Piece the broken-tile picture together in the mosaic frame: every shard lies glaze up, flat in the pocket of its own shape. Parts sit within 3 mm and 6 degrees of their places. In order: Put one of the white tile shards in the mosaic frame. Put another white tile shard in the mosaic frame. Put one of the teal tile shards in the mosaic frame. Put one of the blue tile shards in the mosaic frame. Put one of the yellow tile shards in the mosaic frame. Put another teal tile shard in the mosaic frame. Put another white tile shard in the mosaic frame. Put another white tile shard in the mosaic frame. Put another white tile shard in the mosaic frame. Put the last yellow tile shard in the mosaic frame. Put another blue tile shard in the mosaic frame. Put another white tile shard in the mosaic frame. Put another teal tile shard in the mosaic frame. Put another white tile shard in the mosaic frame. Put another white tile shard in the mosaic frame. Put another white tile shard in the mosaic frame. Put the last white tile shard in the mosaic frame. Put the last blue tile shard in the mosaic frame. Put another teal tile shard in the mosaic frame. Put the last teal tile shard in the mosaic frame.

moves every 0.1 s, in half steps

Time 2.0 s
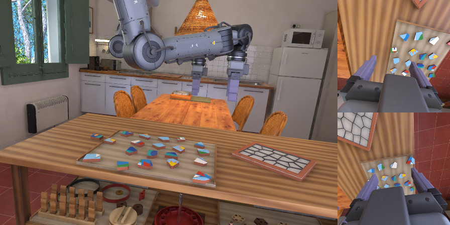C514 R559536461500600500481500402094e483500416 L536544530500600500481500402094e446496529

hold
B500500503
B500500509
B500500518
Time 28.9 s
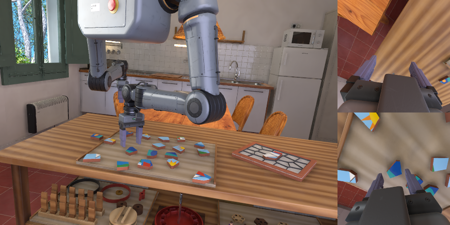C514 R467595483500600500581500559062e529535416 L430577620500600500526500403094e422536530

hold
R500514500
R500526500500498500500
R501528502
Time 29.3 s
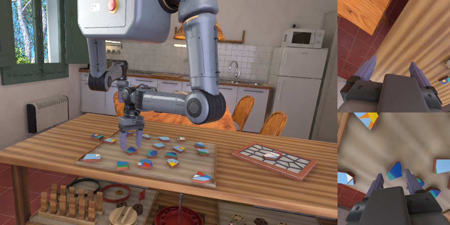C514 R467599483500600500581500559062e528535416 L430577620500600500526500403094e422536531

R501524502
R500518500
R500510500
hold
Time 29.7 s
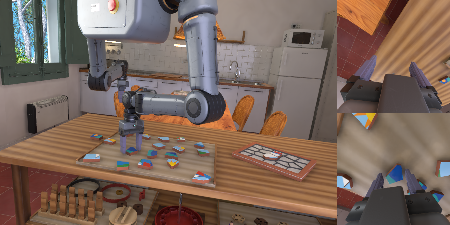C514 R467602483500600500581500559062e528535417 L430577620500600500526500403094e422536530

hold
R500500500500500500482
hold
hold
hold
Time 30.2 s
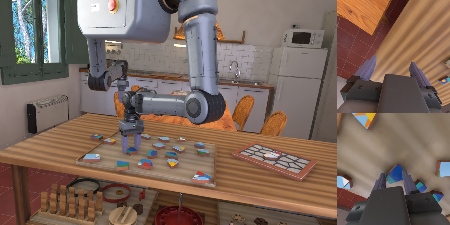C514 R467602483500600500581500559047e528535417 L430577620500600500526500403094e422536530

R500498500
R500488500
R502474499500502500496
R507466502500508500500
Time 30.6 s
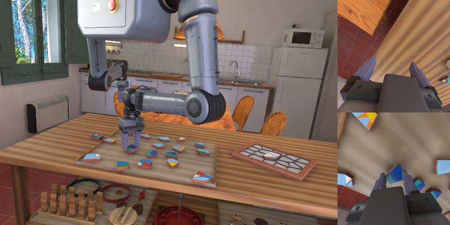C514 R468598483500600500581500558047e528535416 L430577620500600500526500403094e422536531

R517466504500516500500
R529472508500526500500
R542478510500534500500
R554486512500538500500
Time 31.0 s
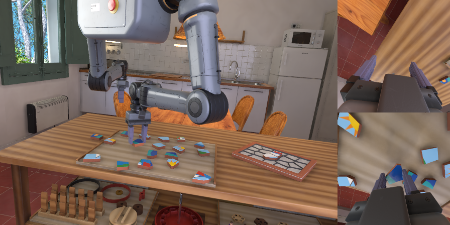C514 R475593485500600500592500539047e529534413 L430577620500600500526500403094e422536531

R561492515500538500500
R564498516499538498500
R565500518499538498500
R565498518500536500500
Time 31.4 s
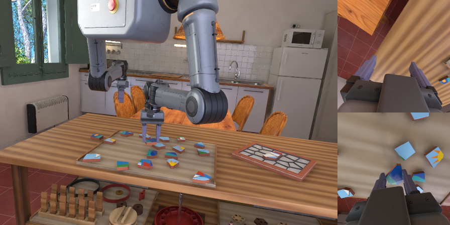C514 R489592489500600500599500511047e527533407 L430577620500600500526500403094e422536531

R564498516500536500500
R564500516501538497500
R567502518501538497500
R567500518500536500500
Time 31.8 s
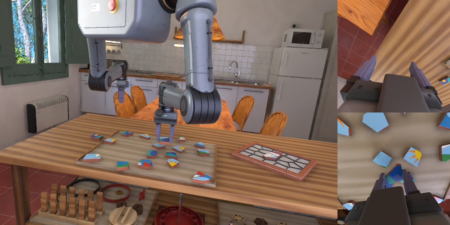C514 R504592493500600500598500482047e523533404 L430577620500600500526500403094e422536531

R564500516500536500500
R562500517500538500500
R565500518500538500500
R565500518499536498500
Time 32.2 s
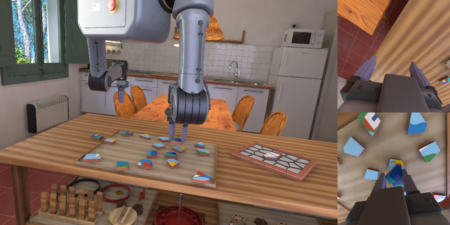C514 R518592496499600500589501455047e516534406 L430577620500600500526500403094e422536530

R567500518499536498500
R567498518502538499500
R564498516500538500500
R564500516499538498500
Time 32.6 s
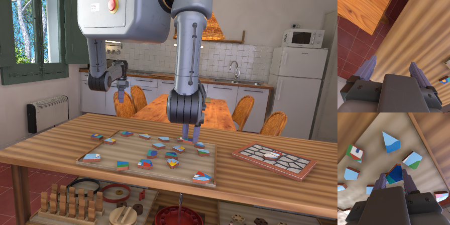C514 R531592500499600500575500434047e513536412 L430577620500600500526500403094e422536530

R565500518499536498500
R564500516500536500500
R564500516500538500500
R565500518500538500500
